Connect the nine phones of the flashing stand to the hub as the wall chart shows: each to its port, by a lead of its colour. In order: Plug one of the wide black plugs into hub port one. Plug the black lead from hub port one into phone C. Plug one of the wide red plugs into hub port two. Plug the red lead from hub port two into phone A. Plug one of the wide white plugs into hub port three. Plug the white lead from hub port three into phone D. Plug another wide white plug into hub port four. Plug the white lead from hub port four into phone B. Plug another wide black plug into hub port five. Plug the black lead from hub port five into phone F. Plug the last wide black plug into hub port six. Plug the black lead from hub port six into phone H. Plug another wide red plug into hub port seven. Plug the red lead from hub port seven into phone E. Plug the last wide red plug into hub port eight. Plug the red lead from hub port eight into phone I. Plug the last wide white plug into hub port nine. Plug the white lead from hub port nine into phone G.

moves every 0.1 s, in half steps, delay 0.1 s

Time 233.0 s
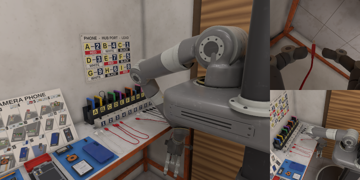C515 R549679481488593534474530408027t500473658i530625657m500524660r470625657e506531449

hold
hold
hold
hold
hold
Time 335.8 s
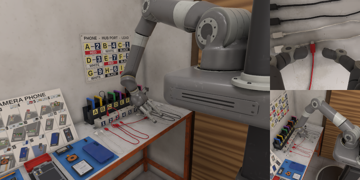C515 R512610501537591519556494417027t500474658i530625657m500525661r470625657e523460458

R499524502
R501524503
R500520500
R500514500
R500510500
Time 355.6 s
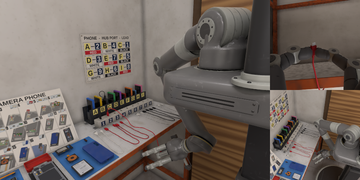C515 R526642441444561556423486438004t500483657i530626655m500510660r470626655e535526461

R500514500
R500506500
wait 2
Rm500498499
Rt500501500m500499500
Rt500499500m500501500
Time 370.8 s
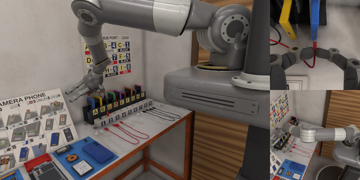C515 R422570503454576546428499430001t500486657i530626655m500511660r470626656e467467387

R503514502498502499500
R502516501
R500512500
R500508500
R500506500
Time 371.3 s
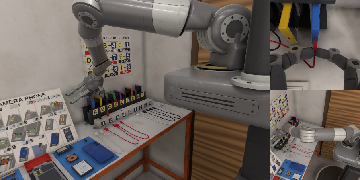C515 R422573503455576546428499431001t500486657i530626655m500511660r470626656e467469388

hold
hold
hold
R503506499
hold
R504506498
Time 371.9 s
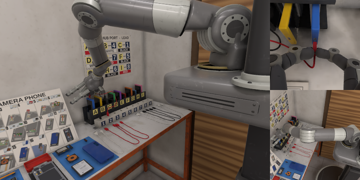C515 R422573503454576546428498431001t500486657i530626655m500511660r470626656e467469388

R505506496
R505506496
R505506496
R505506496
R505504496
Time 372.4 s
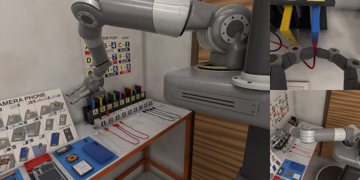C515 R423573503454576546428499431001t500486657i530626655m500511660r470626656e467469388

R505504496e499504495
R503506499e498508496
R501506503
R498506503
R498508503
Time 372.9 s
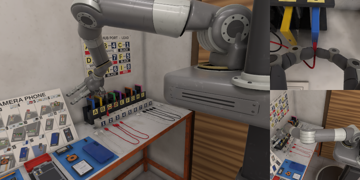C515 R423573502454576546428499431001t500486657i530626655m500511660r470626656e467469387

hold
hold
R499510502
R499512502
R499514502
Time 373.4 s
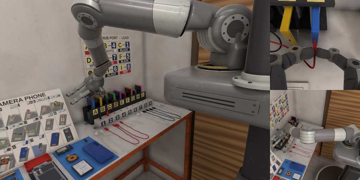C515 R423573503454576546428499431001t500486657i530626655m500511659r470626656e467469387

R499516502
R499518502
R499518502
hold
hold
R501518503500490500500
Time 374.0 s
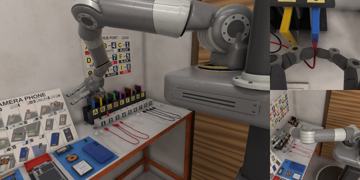C515 R423574503454576546428499431001t500486656i530626655m500511659r470626656e467470388

R501518503500484500500
R499516502498496499500
R500510500498514499500
R500512500500522500500
R500512500500520500500
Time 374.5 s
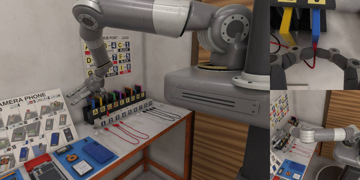C515 R423575503454576545429498430001t500486657i530626655m500511659r470626656e467470388

R500512500500504500500e497512493
R502512501500488500500e497518505
R502512501500488500500e499510509
Re499508506
hold
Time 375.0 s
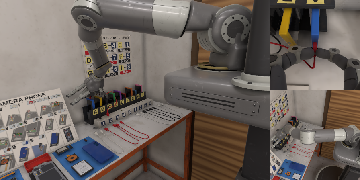C515 R423575503454576546427498432001t500486657i530626655m500511659r470626656e466471387

hold
hold
R500514500
R500516500
R500518500
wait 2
R500510500t500506497m500488494
R500502500t500500501m500499500
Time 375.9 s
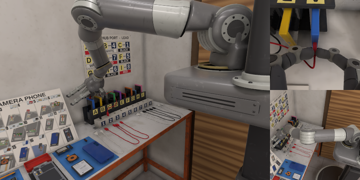C515 R423575503454576546427498431001t500486657i530626655m500511659r470626656e466471387

Rt500498500m500501500
R502502501t500497500m500502500
Rt500496500m500503500
Rt500495501m500506500
Rt500495501i500499501m500506500r500499501
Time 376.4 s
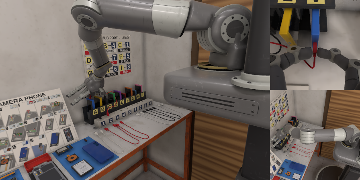C515 R423575503454576546427498431008t500483657i530626655m500514660r470626656e466470388

R500500500t500498500m500504500
Rt500497500i500499502m500503500
R502498497
R506494494
R513490487
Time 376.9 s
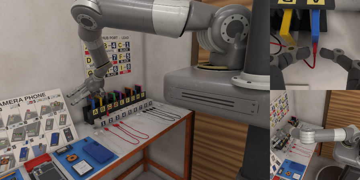C515 R423575502454576546427498431018t500478657i530625656m500520660r470625656e466470387

R519486481
R525478473
R534474467
R534474467e506472466
R530476469e507474469
